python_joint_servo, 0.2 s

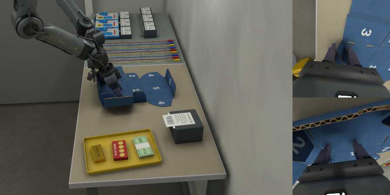R joints -18 -6 -27 70 24 -32 1, 285 -56 19, 38 2 -93, -6 100 0, 70. L joints -11 14 -50 82 0 -64 -35, 191 62 36, 0 0 -100, 100 6 0, 36. Torso joints 700. Base. Camera 254 -1438 913, 9 83 -56, 99 -11 0
right.servo_j([-0.315, -0.111, -0.473, 1.222, 0.423, -0.559, 0.018])
right.gripper.move(0.070)
left.servo_j([-0.195, 0.243, -0.867, 1.428, -0.007, -1.115, -0.617])
left.gripper.move(0.036)
torso.move(0.700)
base.move(0.000, 0.000, 0.000)

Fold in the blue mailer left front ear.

right.servo_j([-0.308, -0.115, -0.468, 1.195, 0.417, -0.546, 0.028])
left.servo_j([-0.200, 0.248, -0.861, 1.441, -0.012, -1.123, -0.617])
